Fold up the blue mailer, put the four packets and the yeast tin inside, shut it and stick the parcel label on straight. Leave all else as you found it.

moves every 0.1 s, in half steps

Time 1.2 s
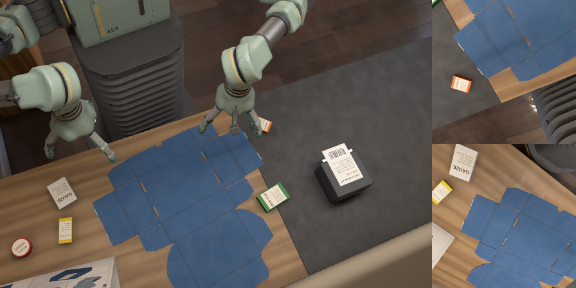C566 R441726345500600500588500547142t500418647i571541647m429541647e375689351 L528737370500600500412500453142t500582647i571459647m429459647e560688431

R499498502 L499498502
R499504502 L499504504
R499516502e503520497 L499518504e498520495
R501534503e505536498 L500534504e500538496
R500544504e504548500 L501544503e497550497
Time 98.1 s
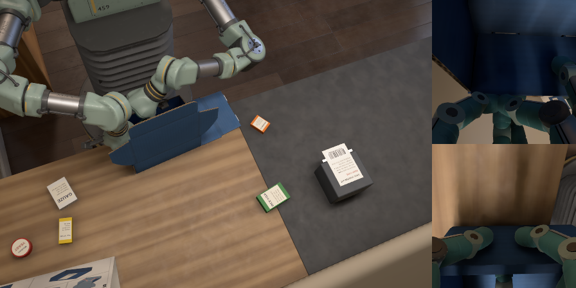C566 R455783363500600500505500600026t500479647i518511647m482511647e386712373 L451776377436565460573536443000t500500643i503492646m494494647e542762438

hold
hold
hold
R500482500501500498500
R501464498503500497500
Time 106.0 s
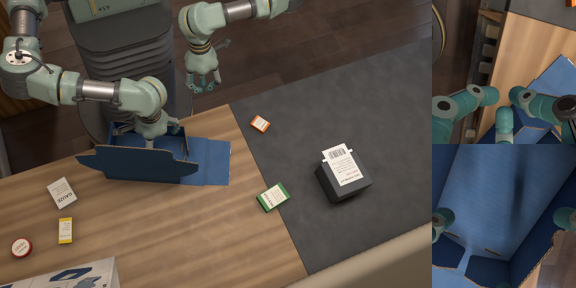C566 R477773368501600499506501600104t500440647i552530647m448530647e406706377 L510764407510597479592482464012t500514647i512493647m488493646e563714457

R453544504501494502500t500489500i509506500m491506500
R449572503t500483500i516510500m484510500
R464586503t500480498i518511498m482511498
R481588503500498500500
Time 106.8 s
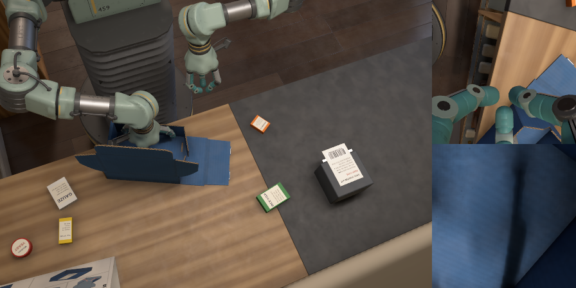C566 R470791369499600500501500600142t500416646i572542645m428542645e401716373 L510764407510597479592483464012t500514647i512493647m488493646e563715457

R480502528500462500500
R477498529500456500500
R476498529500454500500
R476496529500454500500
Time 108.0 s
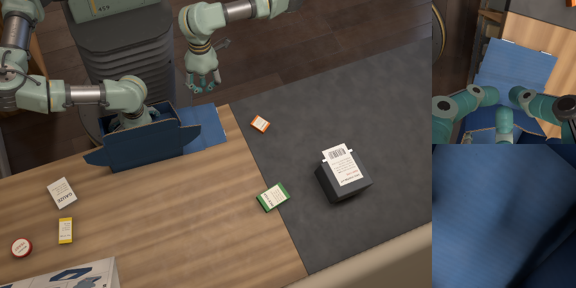C566 R463791380500600500461500592142t500416646i573542645m428542645e395714373 L510764407510597479592482464012t500514647i512493647m488493646e563715457

hold
hold
R498498499500496500500 L489502478498496499500
R498498499500490500500 L478506452494494500500
R499498498500486500500 L467510424492490500500
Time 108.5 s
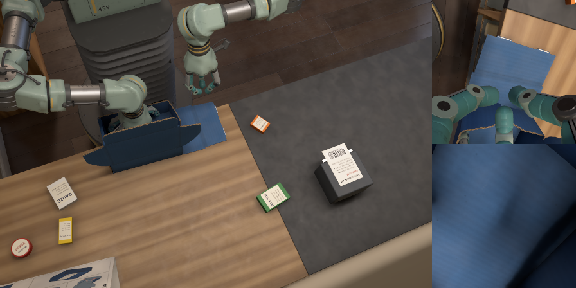C566 R463791380500600500460500592142t500416646i573542645m428542645e395714373 L509765405511597479592482465012t500514647i512493647m488493646e562715455

R497498497500484500500 L460512410487490501500
R497498497500486500500 L459514408487488501500
R496496499500488500500 L461512415487490501500
L471508438
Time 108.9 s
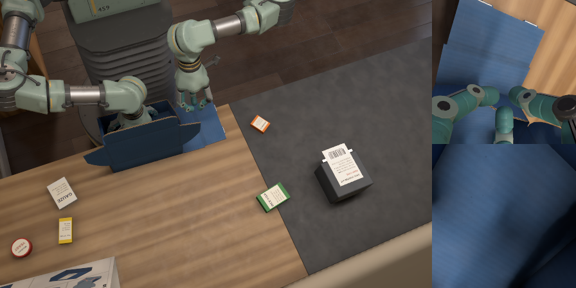C566 R462791379500600500453500588142t500416646i573542645m428542645e395714373 L504767392512596474594481471012t500514647i512493647m488493646e555717446

hold
R499498502
hold
hold
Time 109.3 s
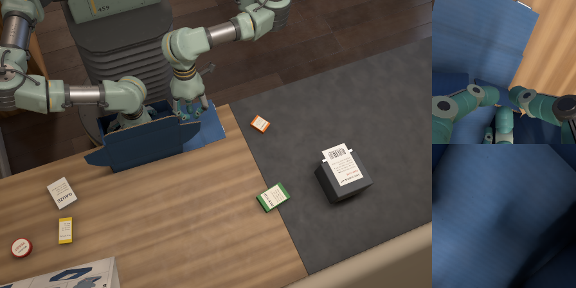C566 R462791379500600500452500588142t500416646i573542645m428542645e395714373 L502768387512595472594480473012t500514647i512493647m488493646e552717443

hold
hold
hold
hold
Rt500499499 L501496504
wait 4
R499494502t500511501i493496501m510494501 L498498501
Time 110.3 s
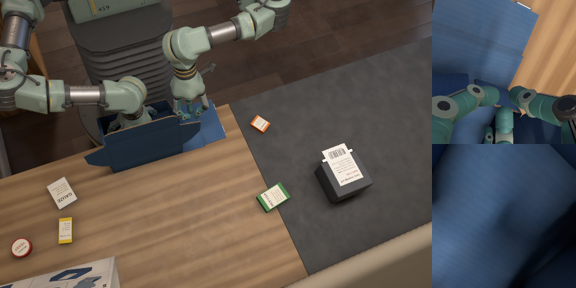C566 R462791379500600500452500588142t500416645i573542645m428542645e395714373 L502768387512595472594480473012t500514647i512493647m488493646e553717443

R498490501500502500500t500515501i490494501m513492501
R496488499500512500500t500514501i490495501m512493501
R493488496500526500500t500508500i489494500m511494500
R488488490500536500500t500505500i489494500m511494500
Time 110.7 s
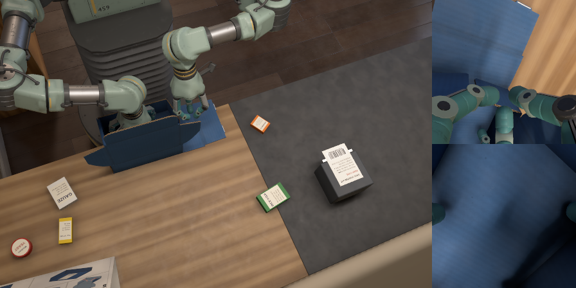C566 R462790379500600500455500590121t500432646i561536647m442534647e394714373 L502768387512595472594480473012t500514647i512493647m488493646e553717443

R487490488500542500500t500504500i490494500m511494500
R483492485500544500500t500505500i489494500m511494500
R481494485500546500500t500506500i489494500m511494500
R478496482500546500500t500508500i489494500m511494500
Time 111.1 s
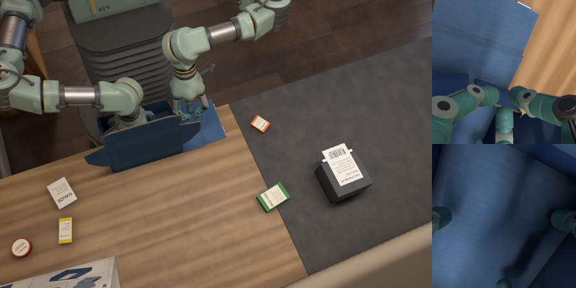C566 R460789377500600500476500597097t500438646i548528646m455526646e392714373 L502768387512595472594480473012t500514647i512493647m488493646e553717443

R475498479500546500500t500509500i490494500m510494500 L499500502498498499500
R471500476500544500500t500509500i490494500m504497500 L500514494494492500500
R470502475500542500500t500509500i496497500m504497500 L497532487489486503500
R470502473498540499500t500509500i496497500 L497546481486480505500
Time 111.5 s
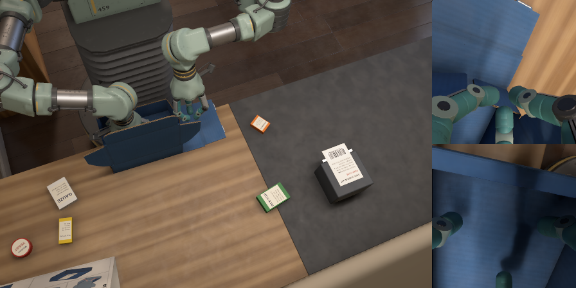C566 R456789373500600501499499600075t500449646i537522647m463521647e388715373 L502769386513595470595480476012t500514647i512493647m488493646e553719442

R472504474498538499500t500503500i499499500m501500500 L496554478484478506500
R478514482t500513498i481489495m518490495 L493560479
R486524490500516500500t500503500i498499500m501500500 L486564484
R494532498t500505501 L465552478
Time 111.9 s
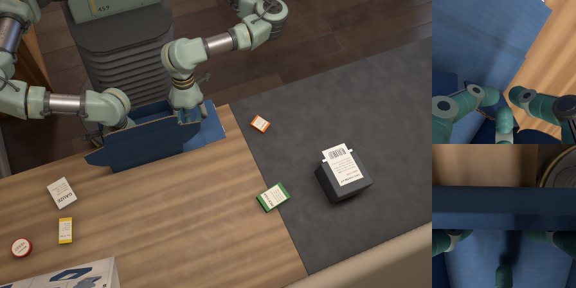C566 R453791370500600500515500599052t500460646i527515645m473515645e384717372 L501778383513593466597481486012t500514647i512493647m488493646e552726441

R498532501t500500501 L440534469
R499524502 L424514458
Ri504503501m496502501 L422506452
Ri505503501m495502501 L432504446
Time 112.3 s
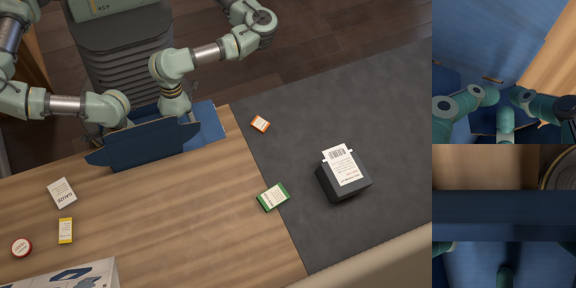C566 R453792370500600499517501599060t500459646i532518645m469519645e384718372 L492782378513593465597481487011t500514647i512493647m488495646e545729434

Ri505503502m494502502 L445502445m500498501
Ri506503503m493502502 L462500458m499498501
Ri506503503 L479492480m499498501
Ri507504503m492502502 L497462512500502500500
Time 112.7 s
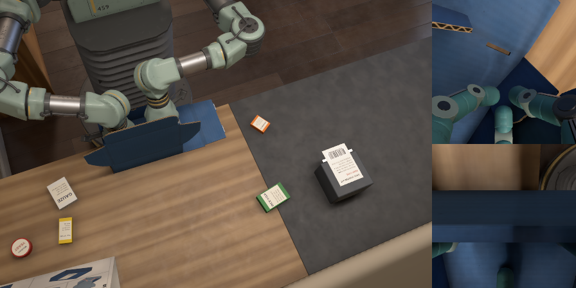C566 R453793369500600499517500599060t500460646i532519645m469519645e384718372 L485783371513593465597481487012t500514647i512493647m489493647e537730428

Rt500500501i508504503m491502503 L512432539502506501500
Rm490502503 L521422558511526499500m498500500
Ri509504503 L528434564520546495500
Rt500500501i510505503m489502503 L528456564529564493500m499501500
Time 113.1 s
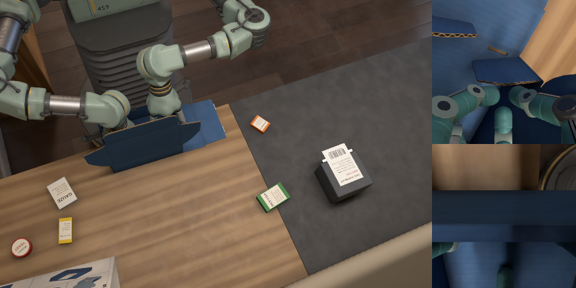C566 R453792369500600500517500599059t500460646i532519646m469519646e384718372 L487773377511594467596481477012t500514647i512493647m487492647e541723431

Ri511505503m488503503 L529472560533572493500m500501500
Rm487503502 L528480557533576493500
Ri512506503m486503502 L526486555533576493500
Rm486503502 L525498553533578494500
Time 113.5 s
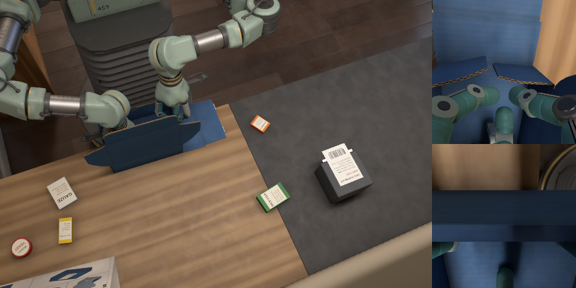C566 R453792369501600500517500599060t500460647i532519646m467520646e384718372 L491770386505598480579484441012t500514647i512493647m487493647e546717436

Ri513506503m487503502 L523510552532578496500
Ri514506503m487503502 L521530551531580500500
Ri514507503 L520544549529576502500
L513558537520558503500
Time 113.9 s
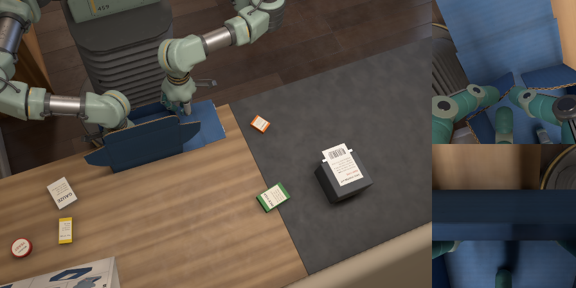C566 R453792369501600500517500599062t500461647i532519646m465520646e384718372 L494773394501600495549495413012t500514647i512493647m487493647e549716440

Rt500499500i515507503m489503502 L502564521
L473554499
Ri516508502 L444536485
L419516478
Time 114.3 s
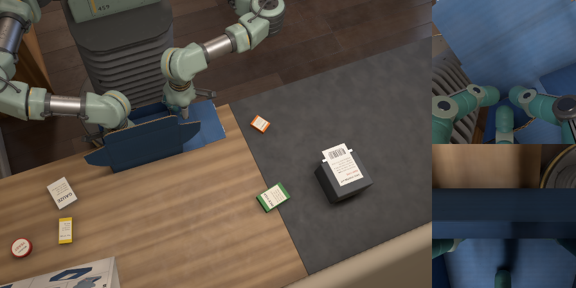C566 R453792369500600500516500599063t500460647i533518646m464519646e384718372 L492781396499600500536500407011t500514647i512493647m489495646e549720438

Rm491504502 L410512481
L413506491501500498500m498498501
Ri516509502 L423500500m498498501
L445498505m498498501
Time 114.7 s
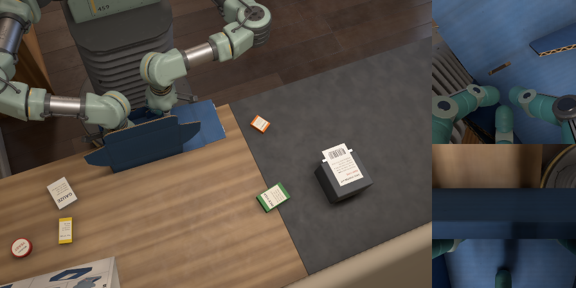C566 R453792369501600500516499599064t500460647i534519646m464520647e384718372 L481782394500600500535500407011t500514647i512493647m489494646e540722431

Rm492503502 L467492506m498498501
L500464494m498497501
Ri517509502 L528434483500496500500
Rm493503502 L562414484499476502500m498496501
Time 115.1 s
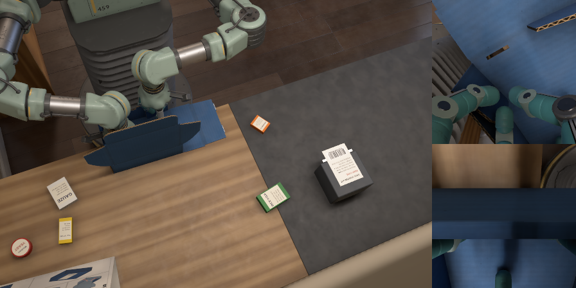C566 R453792369501600500516499599064t500460647i534519646m464520647e384718372 L477779394500600500536500407012t500514647i512493647m487493647e537719429

Rt500498500i517510502 L586416497498454506500m499498501
L598434513496436515500m501500500
Ri518510502 L599454523495428526500m501502500
Rm494503502 L591474531492428537500m501502499
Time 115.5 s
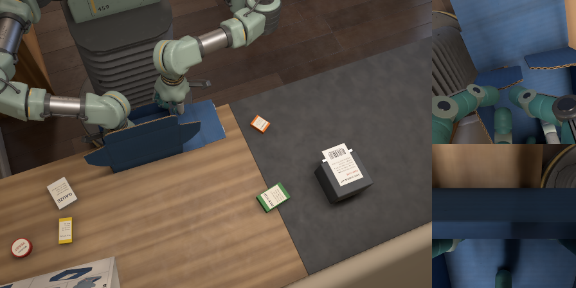C566 R453792369501600500516499599064t500460646i534519646m464520647e384718372 L488769393496600499555501416013t500514647i512493647m487491647e548715438

L582490535490430545500
L575500537487434548500
Rt500500501i518511503 L570506538484436552500
L569510542483438553500
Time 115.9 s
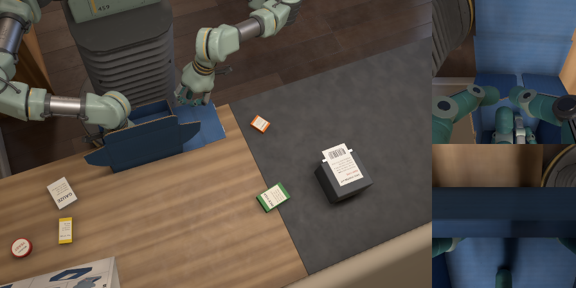C566 R454792369501600501516499599065t500459647i535519646m465520647e384718372 L501767398474596486581514443012t500514647i512493647m488493646e564727455

L570514546485438556500
L572522555484442558500
L574530564485444560500
Rt500501500i518512502 L575542573485450562500
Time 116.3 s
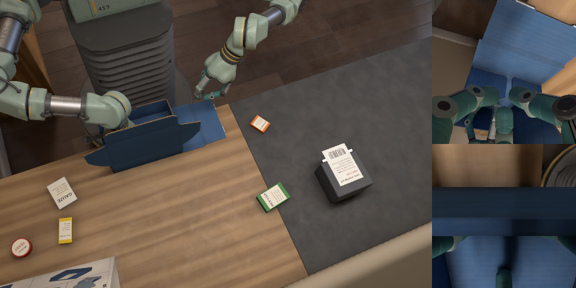C566 R454792369501600500516500599065t500459647i535519647m465520647e384718372 L511770405454583468588536468012t500514647i512493647m488493646e575741481

L573548580485456562500
Rm494503501 L569552581486462558500
Rt500501499 L562548575488468553500
L545534554490476537500
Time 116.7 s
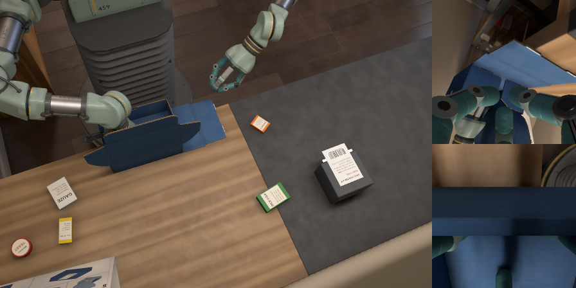C566 R454792369501600500516500599065t500460647i535519647m465520647e384718372 L521777417440563451578560482012t500514647i512493647m488493646e577747512

L527518530494486521500
L511506511
Ri517513501m494504501
hold
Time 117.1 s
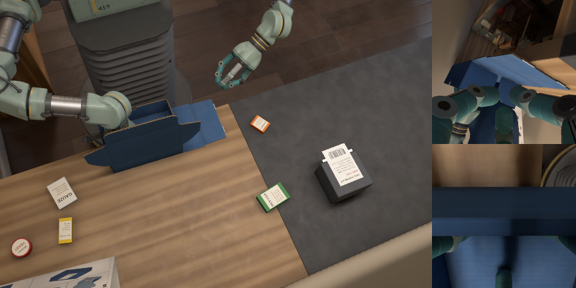C566 R454792369500600501516499599064t500460646i535520647m465520647e384718372 L525779420437556446573567485012t500514647i512493647m488493646e576744521

hold
L498522501t500504500i504498500m497498500
L498548501t500512500i511494500m489494500
L498580501t500517500i515491500m485491500
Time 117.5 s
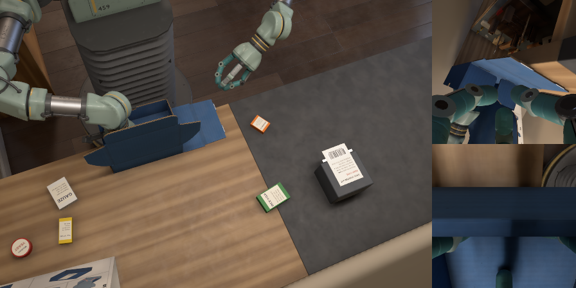C566 R454792369501600500516499599064t500460646i535520646m465520646e384718372 L525782420437556446573567485020t500518647i515491646m485491646e576745521

Rt500499501 L499600502
L498612501
Ri516512502 L492614500
Ri515512502 L470600488
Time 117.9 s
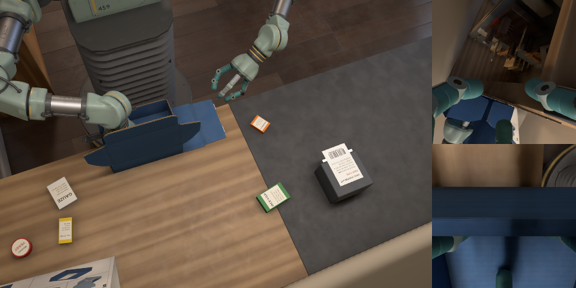C566 R454792369501600500516500599065t500460647i536521646m465520646e384718372 L525797421437556446572567485047t500532647i527484647m473484646e575751520

L447576475
L436536470
Rt500499500i514511503m495503502 L437500472
L445468481500500500500
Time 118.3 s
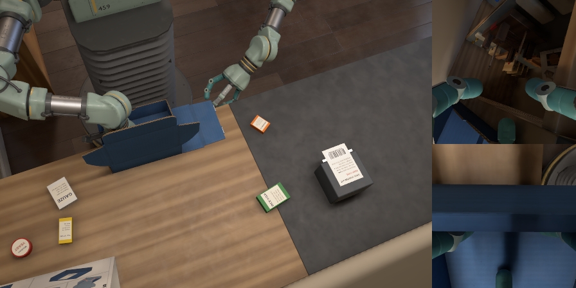C566 R453792369500600500516500599066t500460647i538521646m465520646e384718372 L520806418437556445573567485045t500532647i527484647m474488645e574758516

Ri510512503m494503502 L449450482m498494502
Ri506512502 L457430484m497489503
Ri503511502 L461418485501506496500m495485504
Ri499513502 L463410477499516487500m494483504
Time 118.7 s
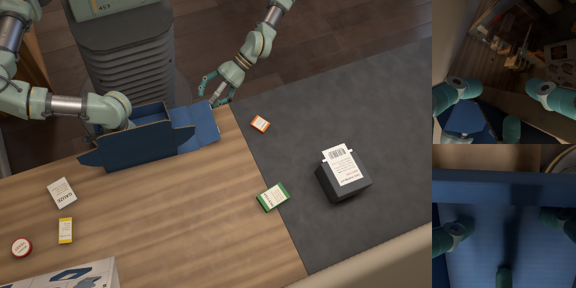C566 R453792369499600501516499599070t500460647i546519647m467519647e384718372 L514797416438555444572568486044t500532647i527484647m475493645e574756514

Ri496513502m492504502 L463406467498528477500m494483504
Ri494513502 L468404452494540467500m497489502e508478396
Ri494510502 L472406443490548462500
Ri493510501m493504501 L473412432487552463500m499497500
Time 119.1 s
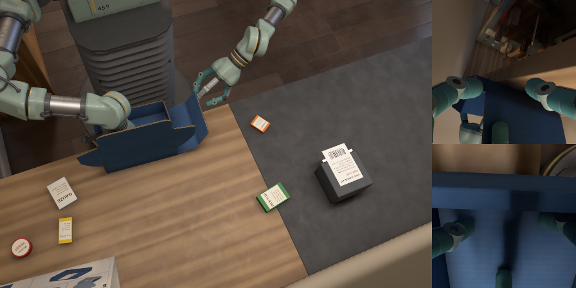C566 R452792369499600501516499599070t500460647i544520648m465520647e384718372 L509784410437561453577558472051t500532647i527484647m471477648e575754501

Ri491510501 L469420425484556467500m500499499
Ri490510500 L460430420482556474500m500500499
Rt500500499i488509500 L452442416480554482500m500500499
Ri486509500 L442460416481546493500m499501500
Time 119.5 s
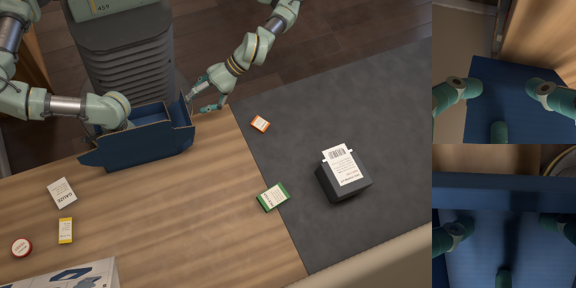C566 R452792369499600501516499599070t500460647i542522647m465520646e385718372 L504774399435568466573543446050t500532647i527484647m473478647e573750480

Ri486508500m494504502 L439482419482538505500m499501500
Ri486507500 L440516432480526519500m499502500
Ri486506500 L448546446481514532500m499503500
Ri485505500m495505502 L467564468485506533500
